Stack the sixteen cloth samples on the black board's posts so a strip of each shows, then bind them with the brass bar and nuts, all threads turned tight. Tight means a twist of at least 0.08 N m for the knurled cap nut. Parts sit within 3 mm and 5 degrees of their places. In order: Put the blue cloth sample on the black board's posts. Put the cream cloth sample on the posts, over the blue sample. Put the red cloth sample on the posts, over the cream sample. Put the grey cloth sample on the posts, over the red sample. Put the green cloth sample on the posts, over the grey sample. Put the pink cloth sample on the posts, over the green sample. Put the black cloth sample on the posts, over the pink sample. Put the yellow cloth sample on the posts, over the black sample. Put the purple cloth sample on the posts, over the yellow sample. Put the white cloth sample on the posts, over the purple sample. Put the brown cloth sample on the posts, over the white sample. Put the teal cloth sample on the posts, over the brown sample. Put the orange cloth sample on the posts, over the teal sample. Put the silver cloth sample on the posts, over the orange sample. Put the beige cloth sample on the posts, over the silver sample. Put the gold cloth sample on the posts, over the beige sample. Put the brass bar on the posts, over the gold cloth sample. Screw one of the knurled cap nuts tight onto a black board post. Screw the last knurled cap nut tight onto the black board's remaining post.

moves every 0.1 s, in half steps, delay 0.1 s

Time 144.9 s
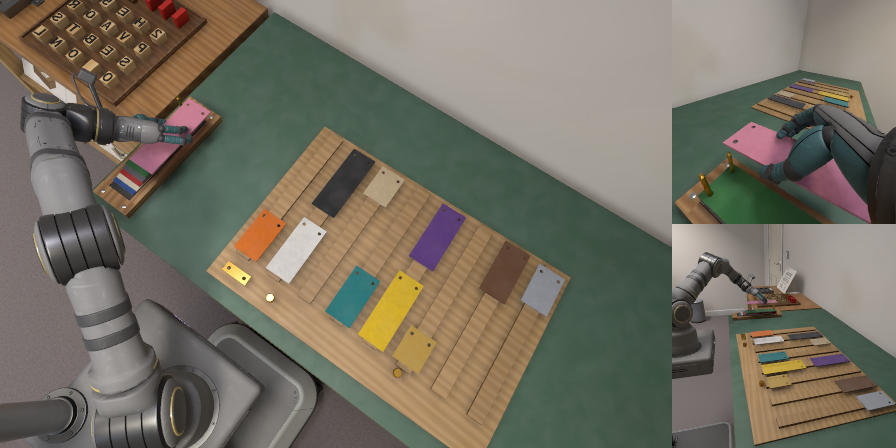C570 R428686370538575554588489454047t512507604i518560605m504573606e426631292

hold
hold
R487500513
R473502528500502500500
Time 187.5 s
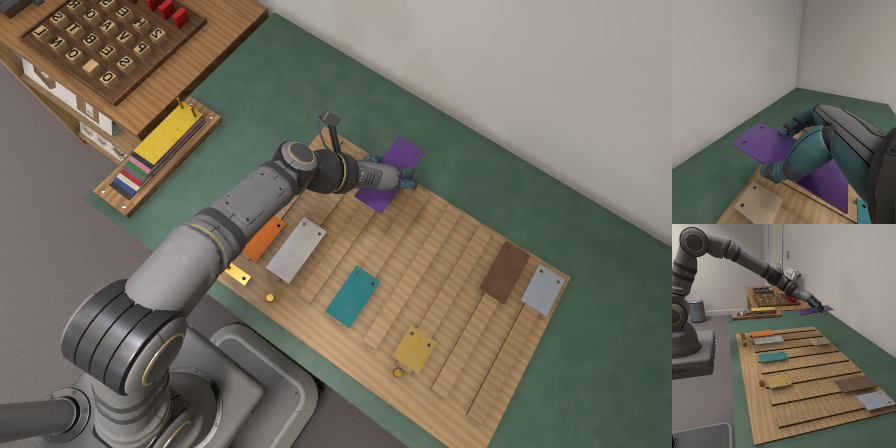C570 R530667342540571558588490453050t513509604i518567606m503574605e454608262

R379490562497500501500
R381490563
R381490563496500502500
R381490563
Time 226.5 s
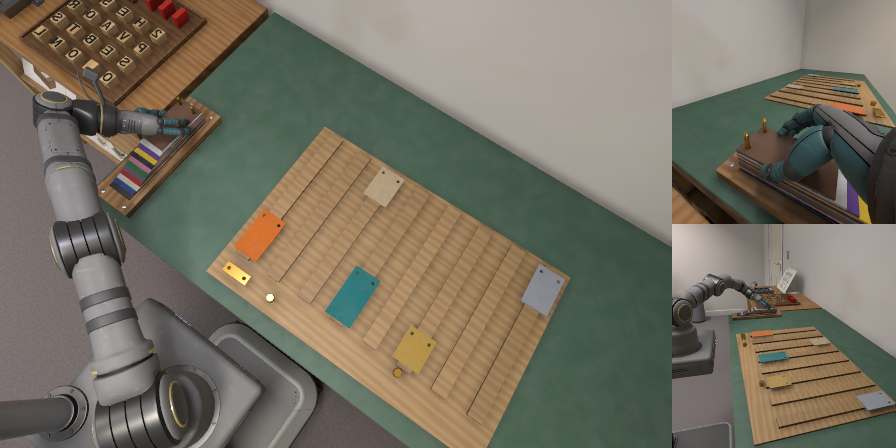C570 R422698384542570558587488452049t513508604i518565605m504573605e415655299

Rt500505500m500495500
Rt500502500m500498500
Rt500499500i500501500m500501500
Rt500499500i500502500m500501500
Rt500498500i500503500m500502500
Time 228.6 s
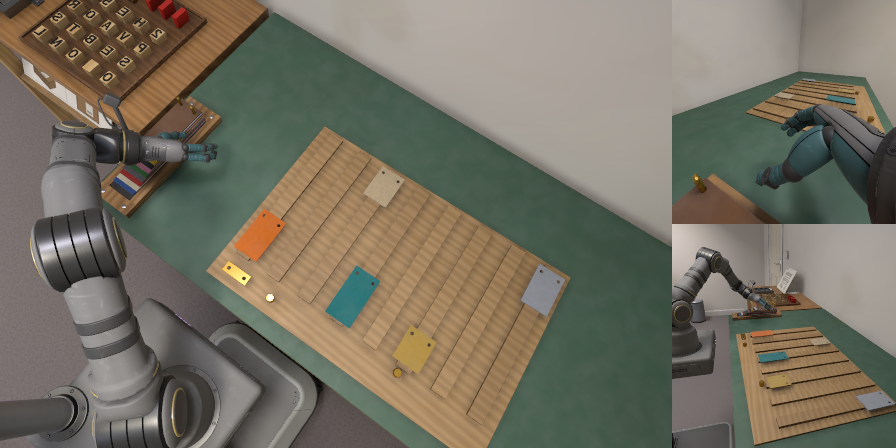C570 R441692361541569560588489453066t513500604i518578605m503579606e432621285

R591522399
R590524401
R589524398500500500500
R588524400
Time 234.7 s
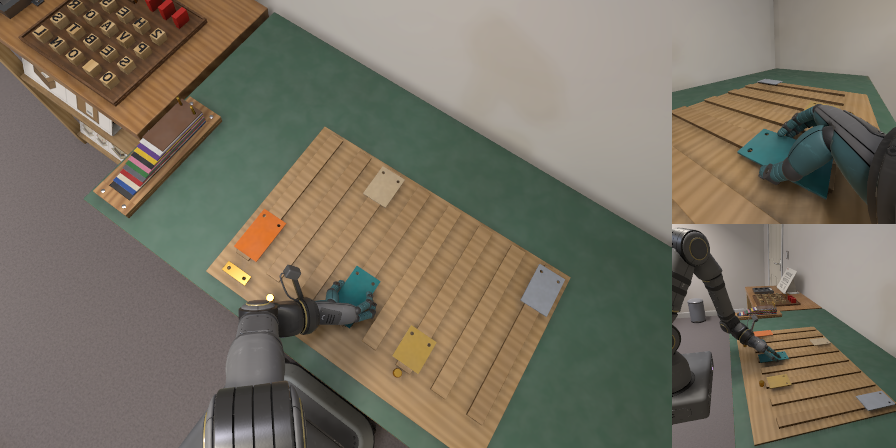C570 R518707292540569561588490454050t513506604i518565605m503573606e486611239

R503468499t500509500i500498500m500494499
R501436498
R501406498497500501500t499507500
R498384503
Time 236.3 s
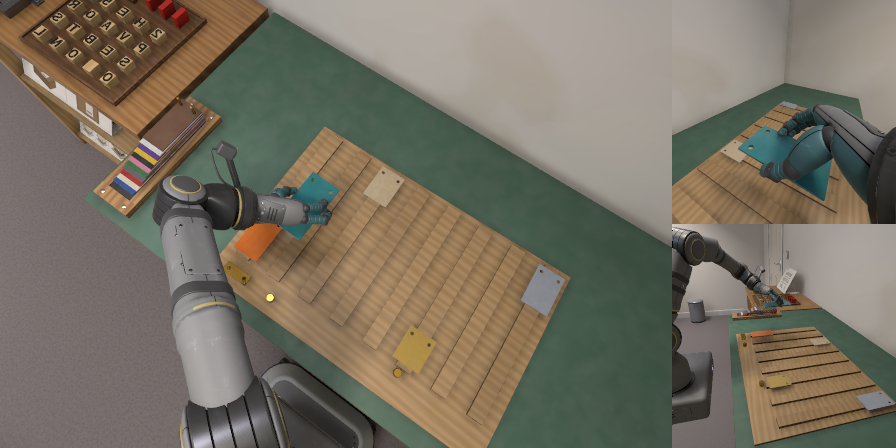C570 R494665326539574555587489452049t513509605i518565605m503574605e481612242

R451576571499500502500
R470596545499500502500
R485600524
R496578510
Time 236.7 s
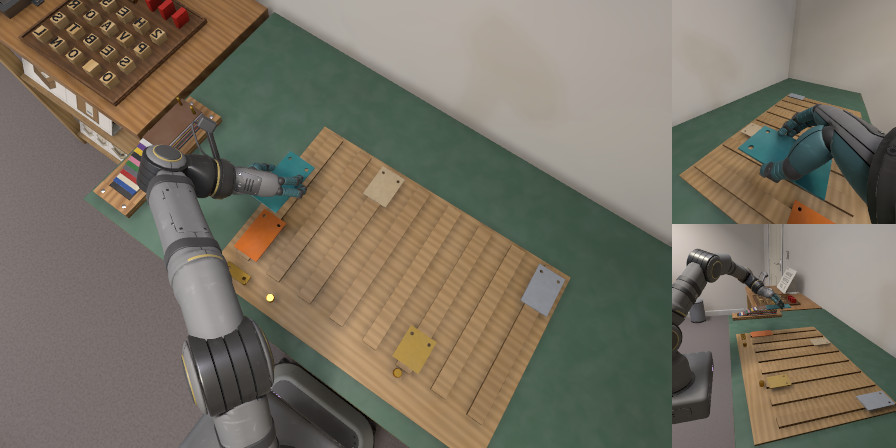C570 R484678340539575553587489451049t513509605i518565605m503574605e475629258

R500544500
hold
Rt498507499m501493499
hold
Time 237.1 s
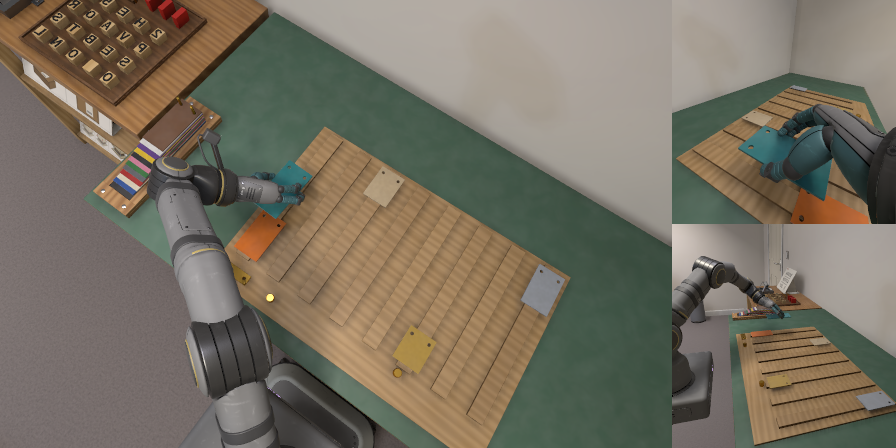C570 R483686341539575553587489452049t513509605i518565605m503574605e475631260

hold
B500503500
B500512500
B500525500
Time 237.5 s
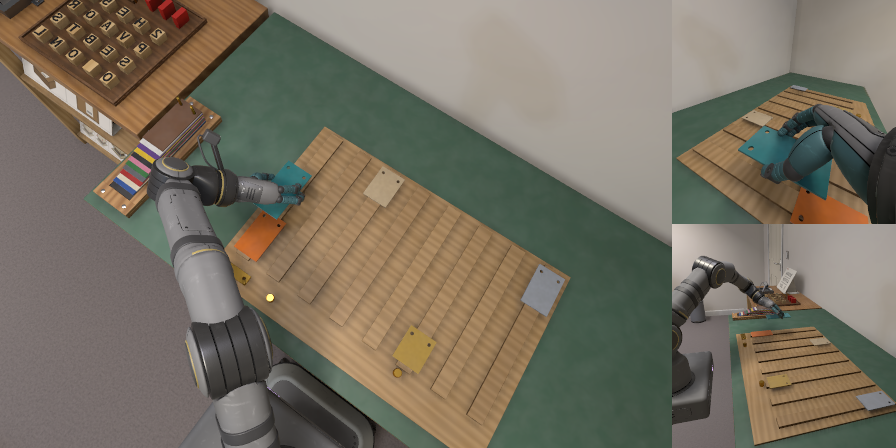C570 R483686341539575554587490452049t512508604i518565605m503574605e474631260

B500539499
R498500503 B500550499
Rt501507500 B500558499
B500563500
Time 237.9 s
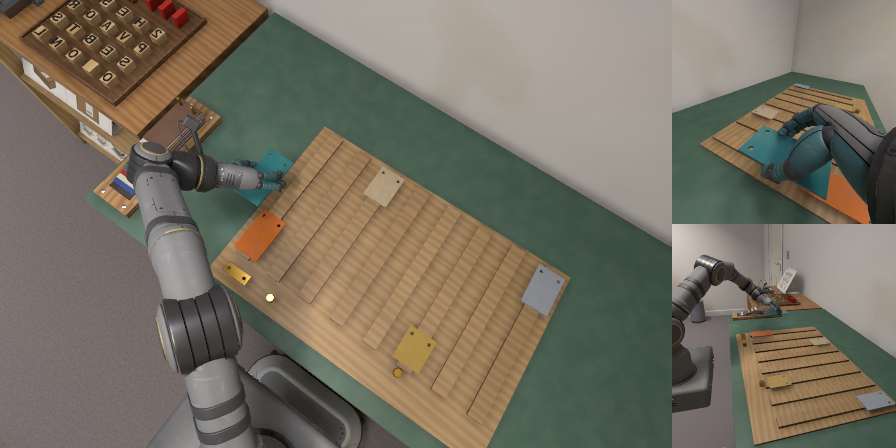C570 R469686351539575554587490452049t512508604i518565605m503574605e458631272

B500565499
B500564499
B500560499
B500552500
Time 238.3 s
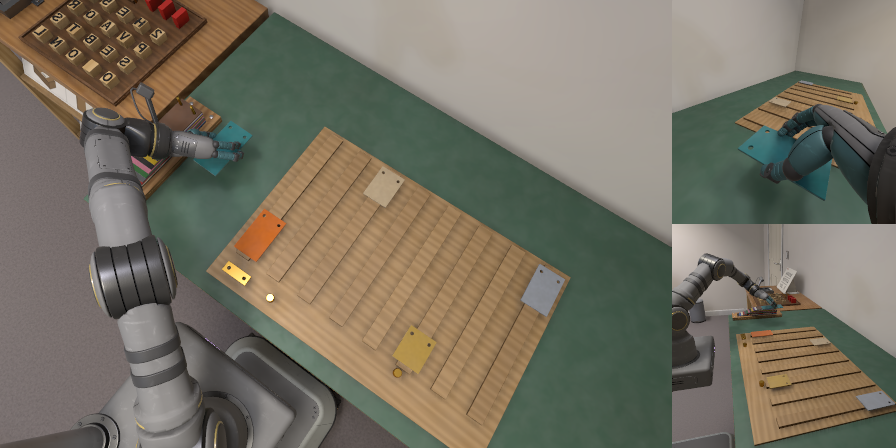C570 R448686367539575553587490451049t513508605i518565605m503574605e437631287

B500542500
B500529500
B500516499
hold
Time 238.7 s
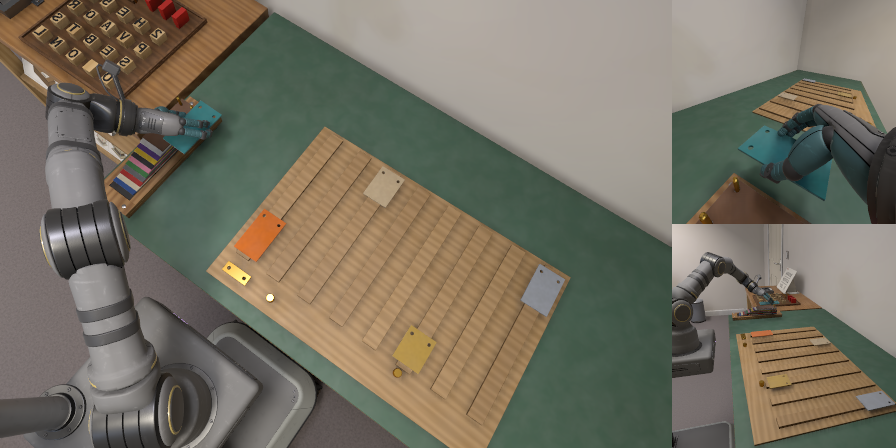C570 R435686376539575553587489451049t513508605i518565605m503574605e426630295

hold
hold
hold
hold
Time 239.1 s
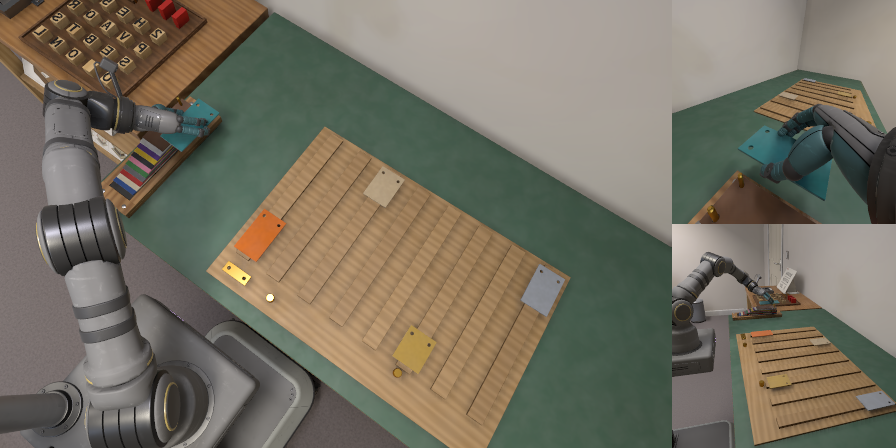C570 R435686376539575553587490451049t513508605i518565605m503574605e426631295

hold
R499498502
R483500513499500502500
R463502526
R446504537496498502500
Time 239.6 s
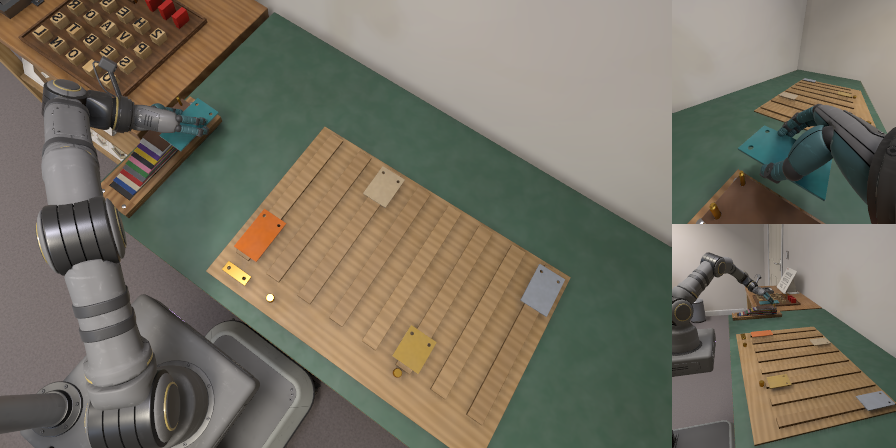C570 R434686377539575553587490451049t513508605i518565605m503574605e425632296

R442506540496498502500
R454506533
R468508520499498502500
R485510509
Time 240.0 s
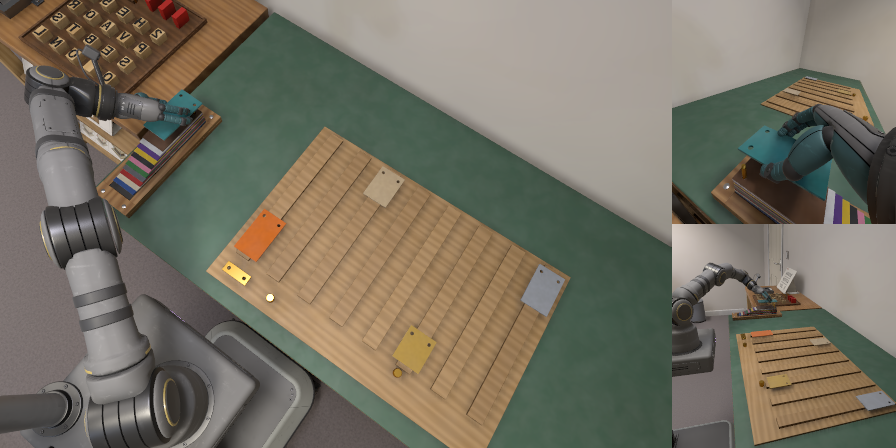C570 R425687383537577552587490452049t513508605i518565605m503574605e418644300

R495512504
R500510500
hold
hold
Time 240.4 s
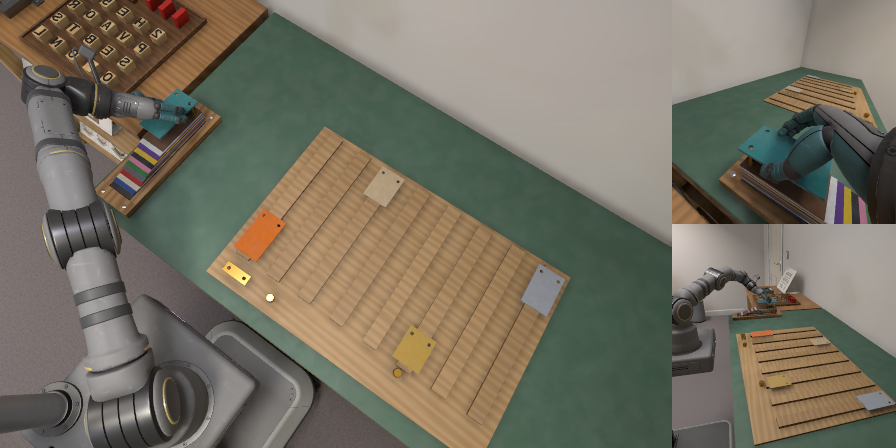C570 R422689385537577552588490453049t513508605i518565605m503574605e416648301

hold
R503502499
R503508499
R503510499
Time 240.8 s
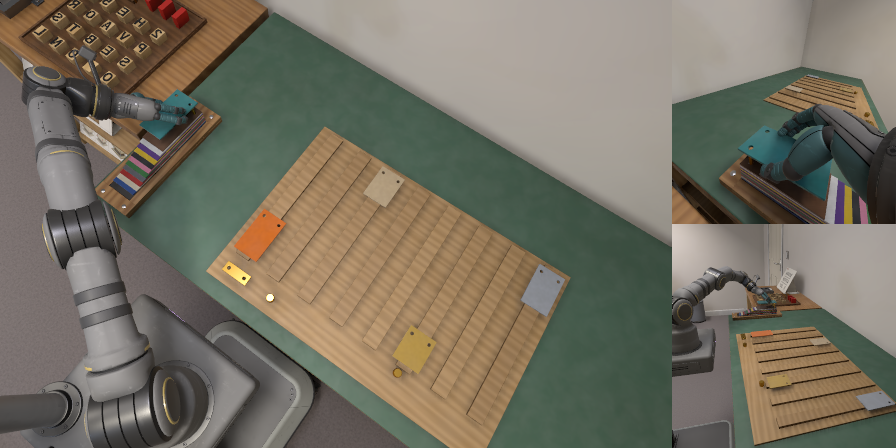C570 R422689384537577552588490453049t513508605i518565605m503574605e416648301

R503510499
R502506501
R503504502
R502502501
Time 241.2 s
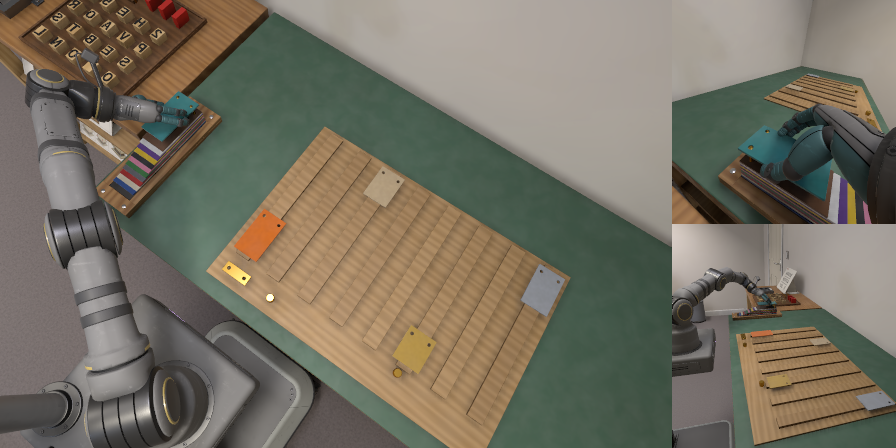C570 R422691385537577552588490453049t513508605i518565605m503574605e416649301

R500500500
R499500497
R500502496
R502502497
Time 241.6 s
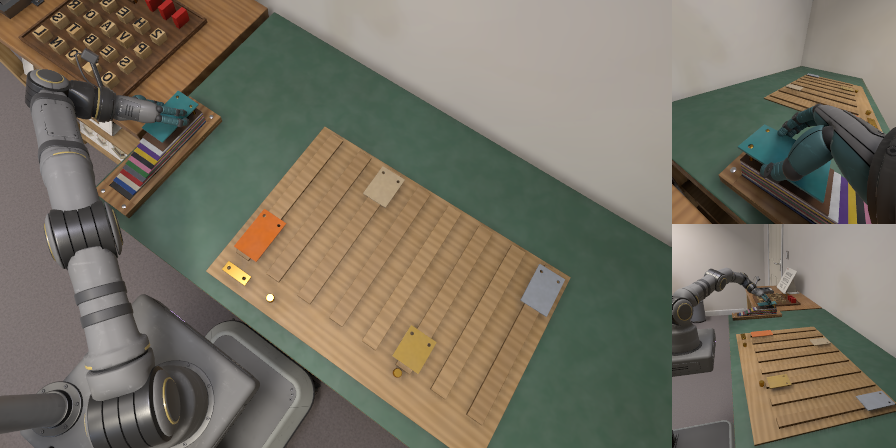C570 R422692385537577552588490453049t513508605i518565605m503574605e416649301

R506500499
R504500500
R503502499
hold
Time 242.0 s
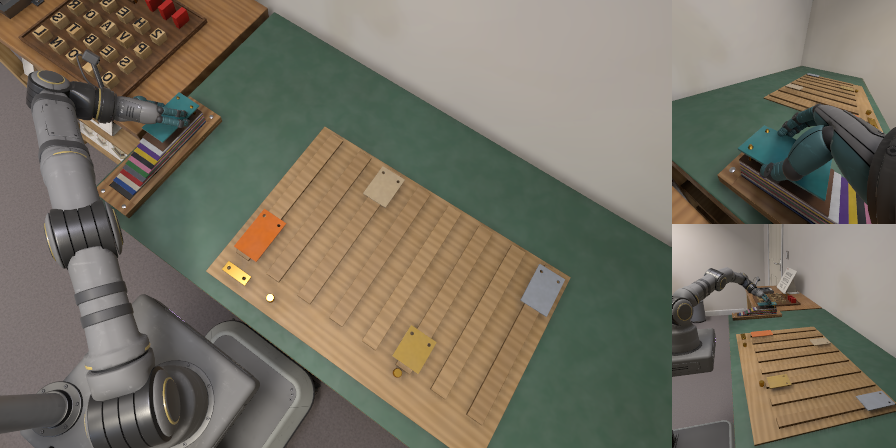C570 R422692385537577552588490453049t513508605i518565605m503574605e416649301

hold
hold
R502508501
R502516501
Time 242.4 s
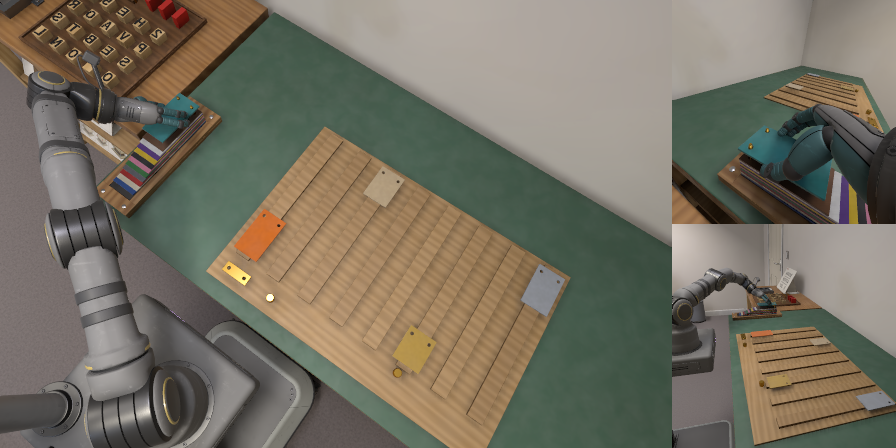C570 R422692385537577552588490453049t513508605i518565605m503574605e416649301

R502522501
R503520499
hold
hold
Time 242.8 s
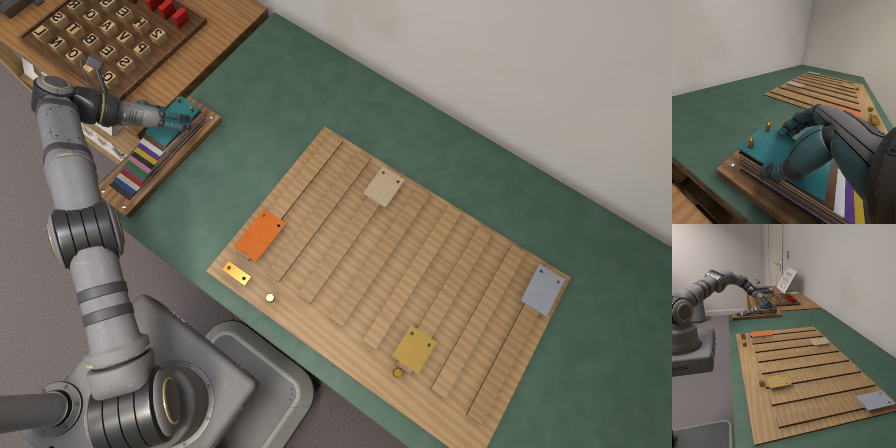C570 R422696385537577552588490453049t513508605i518565605m503574605e416651302

hold
R503500499
hold
Rt501506500m500495500
Rt500502500m500498500
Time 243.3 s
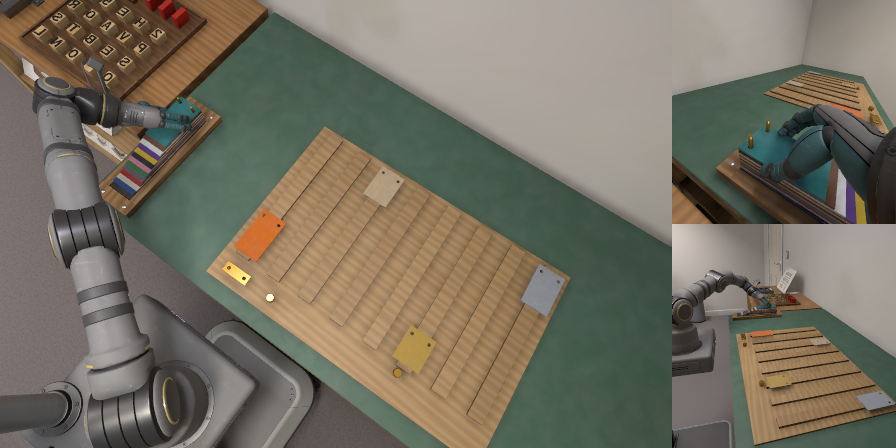C570 R422696385537577552588490453049t513508605i518565605m503574605e416651302

Rt500499500i500501500m500501500
Rt500499500i500502500m500501500
Rt500498500i500503500m500502500
Rt500497500i500503500m500502500
Rt500494500i500507500m500506500
Ri500511500
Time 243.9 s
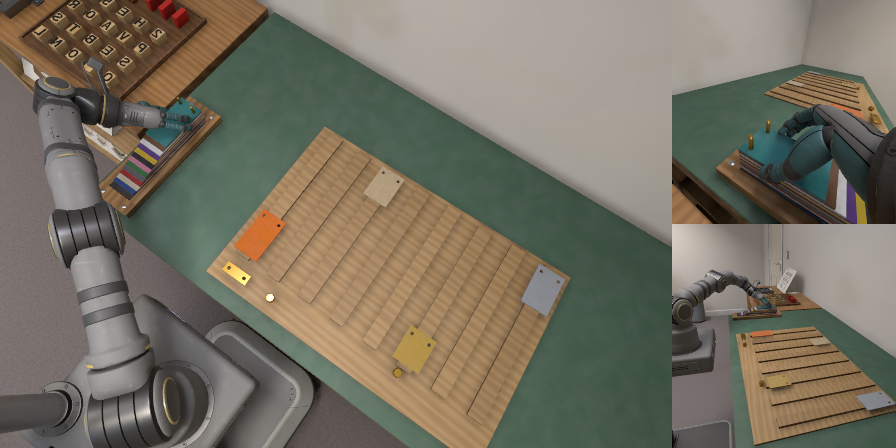C570 R422696385537577552588490453054t513506605i518568605m503577605e416651302

Rt500496500i500509500m500502500
Rm500498500
R501494498
R503476495
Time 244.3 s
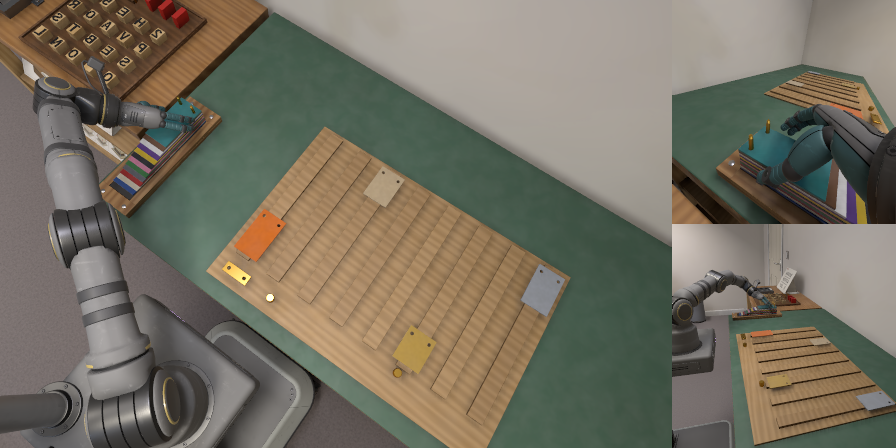C570 R422696385537577552588490453066t513501605i518578606m503580605e416651302

R509458489
R528454466502500501500
R549462441503500499500
R569478416504500498500
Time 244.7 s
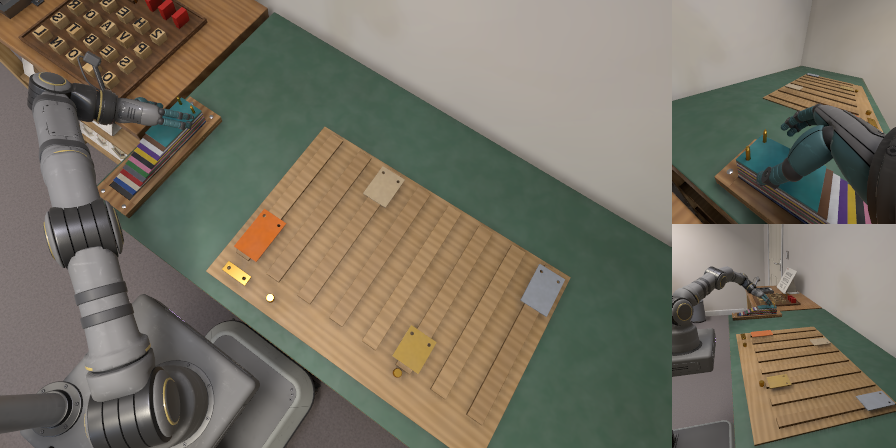C570 R424691383537577552588490453066t513500605i518578606m503579605e418644300

R580496401505500496500
R586510391504500498500
R589518388504500498500
R589520388504500498500
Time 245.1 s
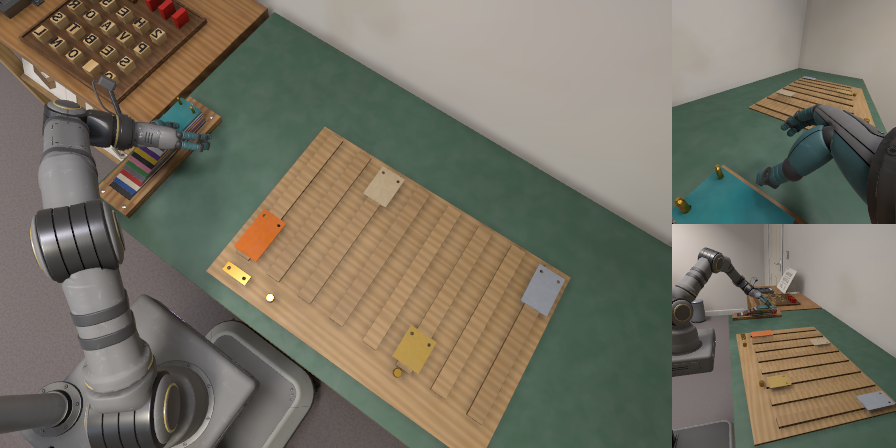C570 R436689367538575555588490453066t513500605i518578606m503579605e429624290

R588522390504500498500
R589522391504500498500
R589522391504502498500
R588522392504502498500
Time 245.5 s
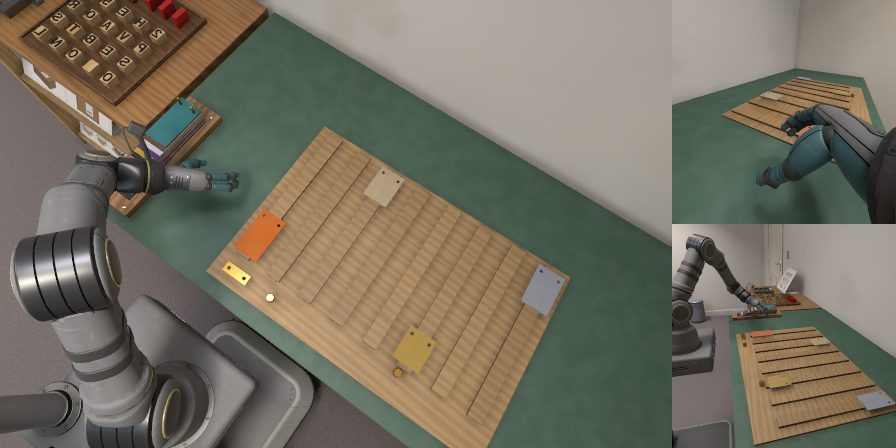C570 R451693348538572558588490454066t513500605i518578606m503579605e435612277

R585526393504500498500
R574532407504500498500
R557540427
R536536457501500498500
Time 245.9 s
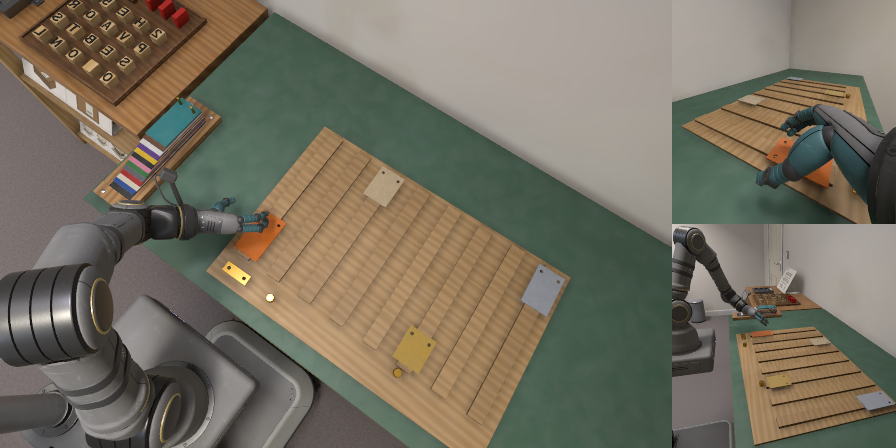C570 R466697329539570560588490454066t513500605i518578606m503579605e437607266

hold
hold
hold
hold
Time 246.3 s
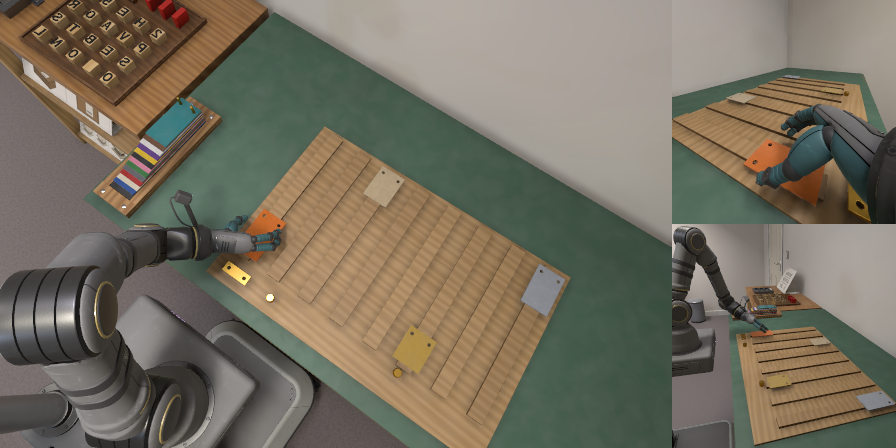C570 R470702324540569561588490454066t513500605i518578606m503579605e438607267

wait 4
R502510501
R502522501
R502528501
R503526499
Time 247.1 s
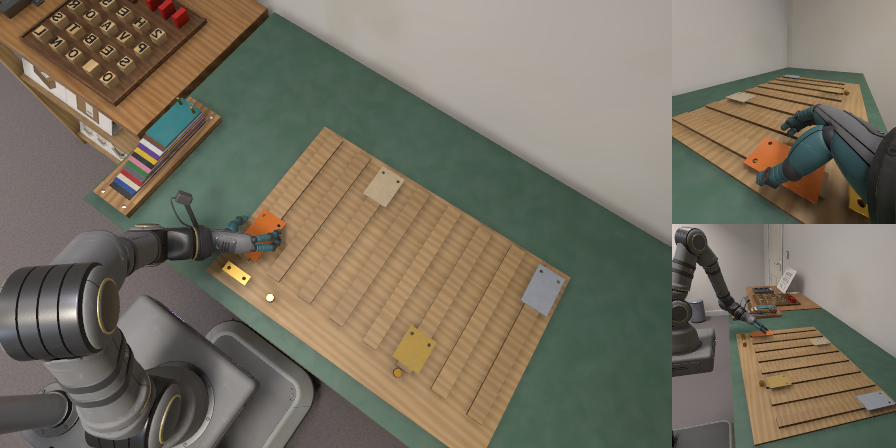C570 R470703324540569561588490454066t513500605i518578606m503579605e438608269

R501520498
R501514498
hold
R502502501
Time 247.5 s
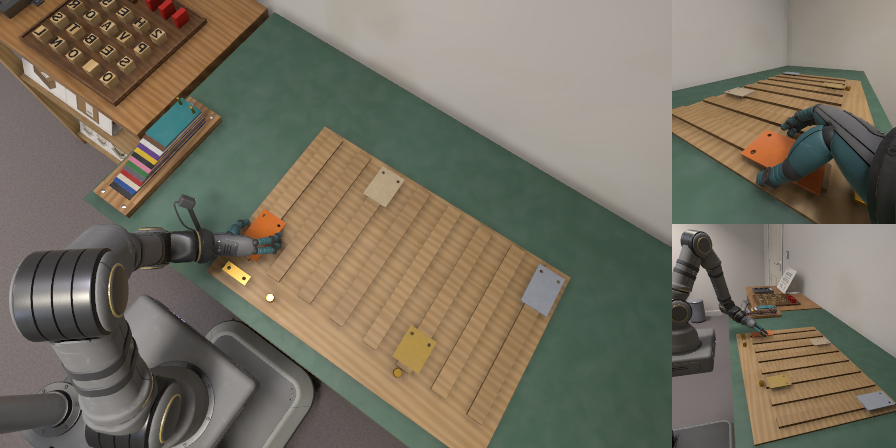C570 R470708324540569560588490454066t513500605i518578606m503579605e439610273

R502500501
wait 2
Rt500505500i500495500m500495500
Rt500511500i500490500m500489500
Rt500511500i500489500m500488500
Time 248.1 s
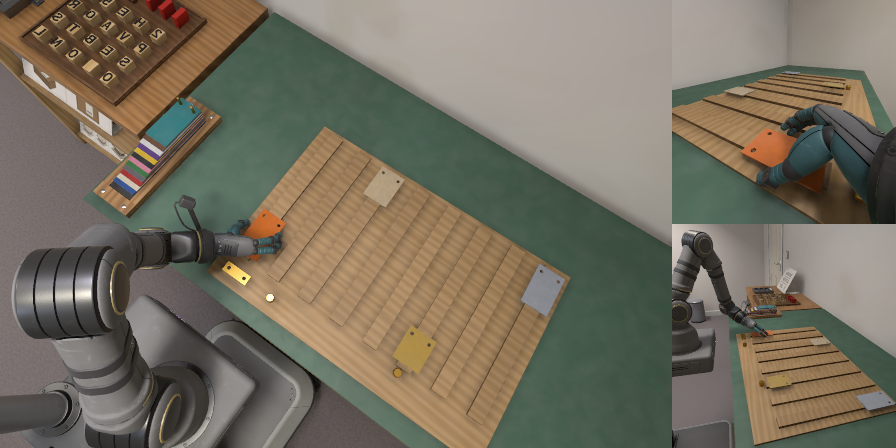C570 R470708324540569561588490454061t513502605i518576606m503576605e439610273

Rt500511500i500489500m500488500
Rt500501500i500501500m500499500
Rt500506500i500501500m500498499
R503488499t500507500
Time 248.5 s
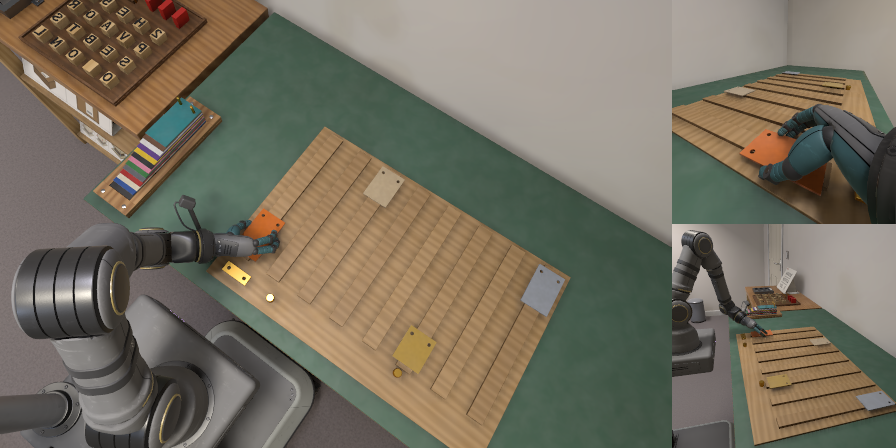C570 R470708324540569561588490454052t513506605i518567606m503572606e439610273

R503468499t500509500i500498500m501495499
R503436499500502500500m501494499
R501406498m501493499
R501384503497502501500t499506499i500498499
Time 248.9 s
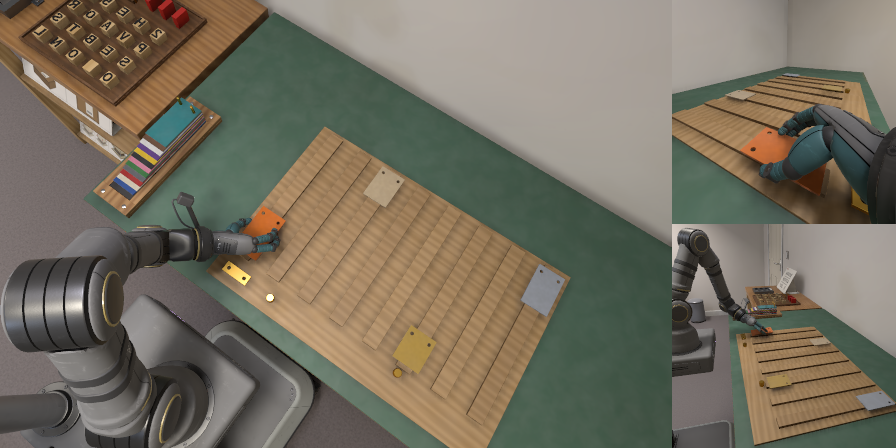C570 R470703324540569560588490454050t513508605i518567606m503574606e438608268

R496374510
R489376526496500502500
R477384549
R463404571496502502500
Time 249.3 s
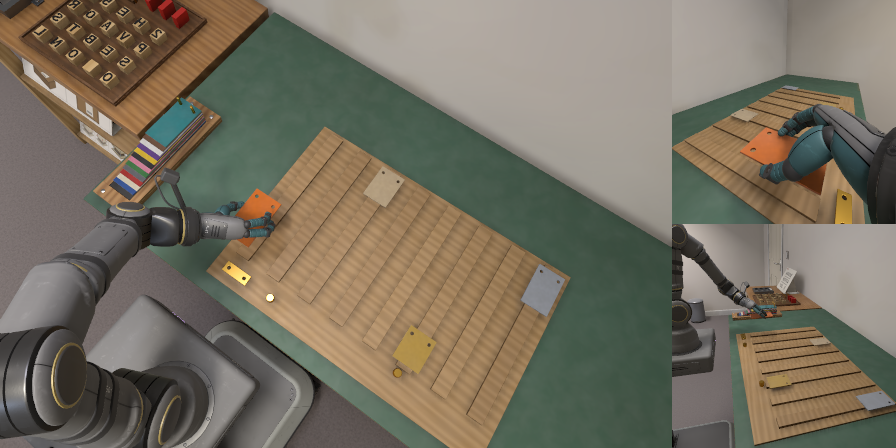C570 R469679326540570559588490453049t513507604i518565605m504573605e434602248

R452430593
R445454607496502502500
R441468614
R438482615497500501500
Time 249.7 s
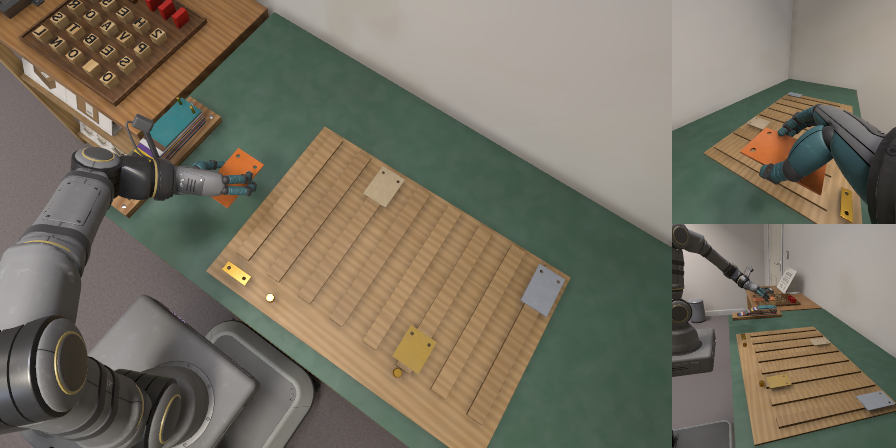C570 R462668340539572557587490452049t513507604i518565605m504573605e435603256

R436492614497500501500
R434512610
R432534602499500502500e471570604
R433560588499498502500
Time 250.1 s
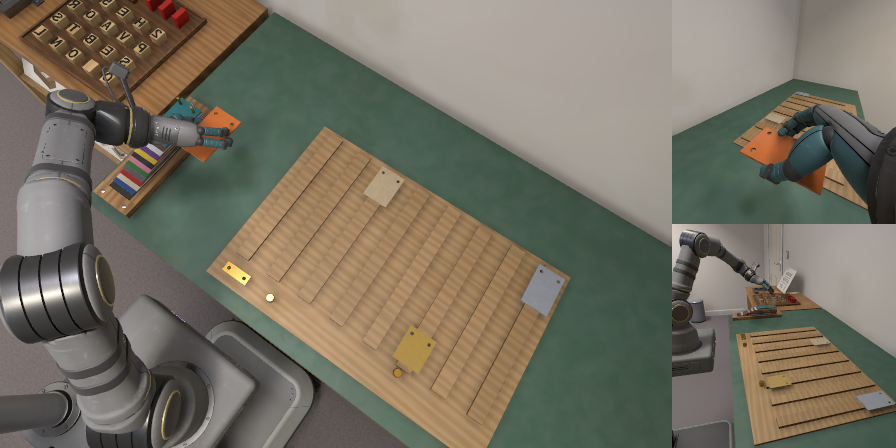C570 R450666360539574555587489452049t513507604i518565605m504573605e435611276

R436580573499498502500
R445586555
R457580539499500502500
R471558524
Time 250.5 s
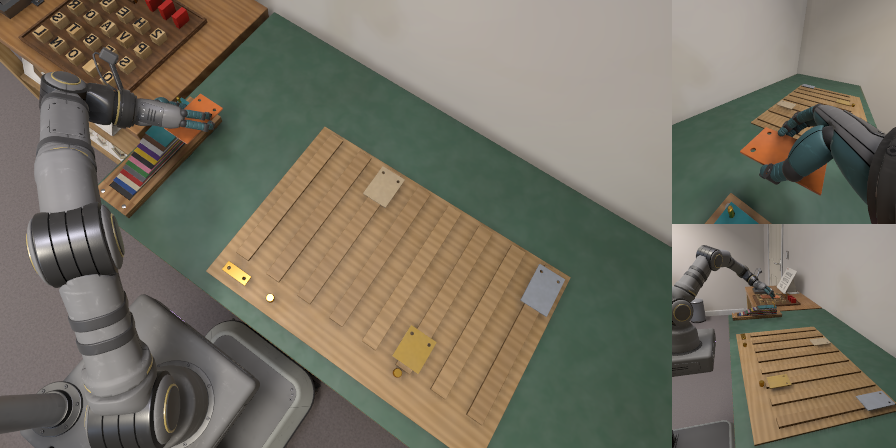C570 R439678374539575553587489452049t513507604i518565605m504573605e428625291

R486532510
hold
hold
hold
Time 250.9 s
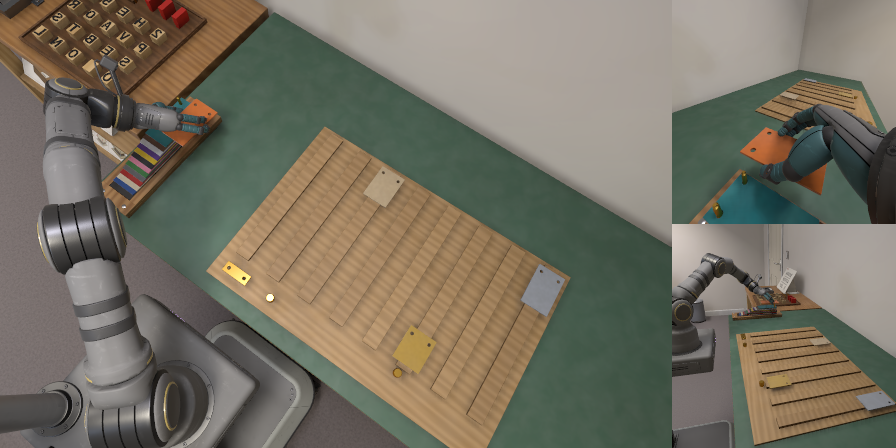C570 R435686377538576553587490452049t513507604i518565605m504573605e426631295

R482500514503500499500
R461502528
R446506537502500497500
R446508537502500497500
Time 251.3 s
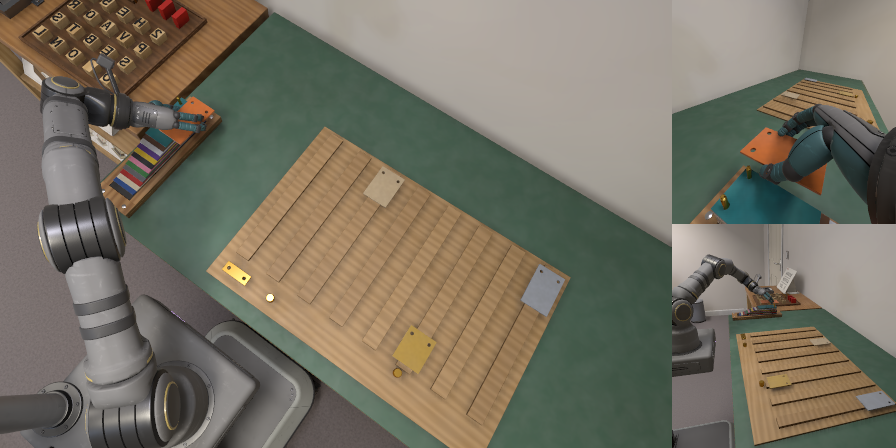C570 R432686379539575554587490452049t513507604i518565605m504573605e424635297

R458508530
R470508521504500498500
R486512510
R495512504
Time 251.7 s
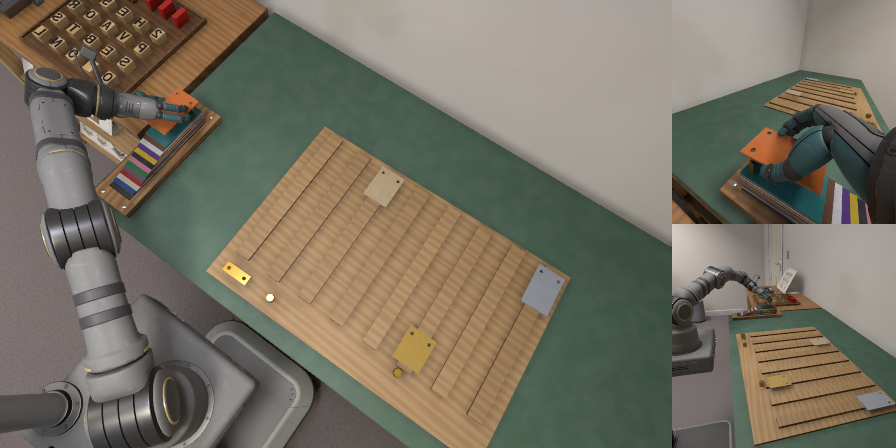C570 R424688385540574554587489451049t513507604i518565605m504573605e416647301

R500510500
hold
hold
R503498499
